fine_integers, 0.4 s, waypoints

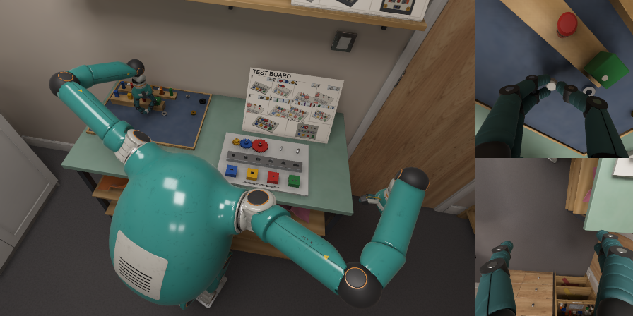R 272 -555 1013, 0 0 -100, 89 46 0, 126, tips 0 -75 146, 12 74 147, -12 74 147. L 402 504 853, -1 0 -100, 84 -55 0, 7, tips 0 11 145, 12 -13 146, -12 -12 147. Base. Camera -286 -327 1824, 54 25 -80, 49 -87 5
27155,-55503,101329,-16345,-26807,-29,12610,0,-7491,14557,1151,7367,14672,-1151,7367,14672,40157,50440,85349,-27618,-14951,120,707,0,1149,14481,1152,-1319,14626,-1151,-1217,14671,0,0,0

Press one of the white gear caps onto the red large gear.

27172,-55512,101343,-16344,-26805,-31,12610,0,-7487,14560,1151,7360,14675,-1152,7360,14675,43253,42625,90106,-27554,-14906,170,0,0,-12,13973,1152,-376,14270,-1152,-270,14313,-3,-1,0
